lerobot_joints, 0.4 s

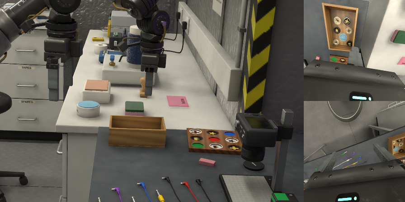R joints 154 -8 -116 98 -38 57 -151, 382 60 231, 0 0 -100, 0 100 0, 110. L joints -42 146 35 88 -68 38 135, 549 404 133, -1 0 -100, -4 100 0, 0. Torso joints 640. Camera 679 -1018 576, -8 95 -31, 99 10 6
{"right_j1.pos": 153.7, "right_j2.pos": -8.2, "right_j3.pos": -116.1, "right_j4.pos": 98.1, "right_j5.pos": -38.5, "right_j6.pos": 56.5, "right_j7.pos": -151.2, "right_grip.pos": 100, "left_j1.pos": -42.5, "left_j2.pos": 145.9, "left_j3.pos": 35.3, "left_j4.pos": 88.3, "left_j5.pos": -68.5, "left_j6.pos": 38.4, "left_j7.pos": 135.0, "left_grip.pos": 0, "t1.pos": 639.9}

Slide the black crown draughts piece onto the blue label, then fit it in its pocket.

{"right_j1.pos": 153.6, "right_j2.pos": -8.1, "right_j3.pos": -116.0, "right_j4.pos": 98.4, "right_j5.pos": -38.4, "right_j6.pos": 56.4, "right_j7.pos": -151.0, "right_grip.pos": 100, "left_j1.pos": -52.5, "left_j2.pos": 146.5, "left_j3.pos": 45.1, "left_j4.pos": 81.9, "left_j5.pos": -72.7, "left_j6.pos": 33.0, "left_j7.pos": 134.1, "left_grip.pos": 0, "t1.pos": 640.9}
